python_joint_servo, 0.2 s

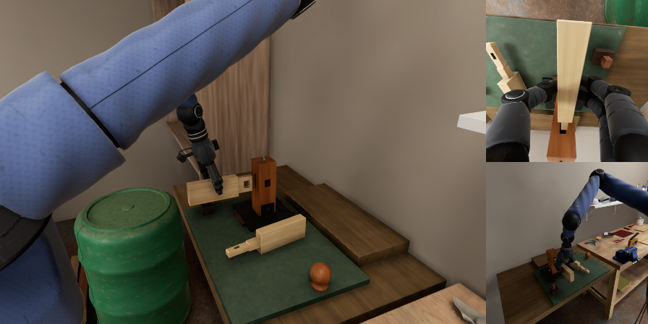R joints 118 6 -115 115 -68 5 127, 653 90 149, 23 -9 -97, 35 94 0, 24, tips 0 -23 176, 15 23 178, -15 23 178. Torso joints 719. Base. Camera 103 -659 606, 62 69 -38, 74 -68 -2
arm.servo_j([2.066, 0.097, -2.007, 2.010, -1.185, 0.088, 2.213])
arm.gripper.move(0.024)
arm.move_thumb(0.000, -0.023, 0.176)
arm.move_index(0.015, 0.023, 0.178)
arm.move_middle(-0.015, 0.023, 0.178)
torso.move(0.719)
base.move(0.000, 0.000, 0.000)

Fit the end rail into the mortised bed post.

arm.servo_j([2.067, 0.100, -2.006, 2.012, -1.185, 0.089, 2.210])
arm.gripper.move(0.009)
arm.move_thumb(0.000, -0.002, 0.167)
arm.move_index(0.015, 0.005, 0.172)
arm.move_middle(-0.015, 0.005, 0.172)
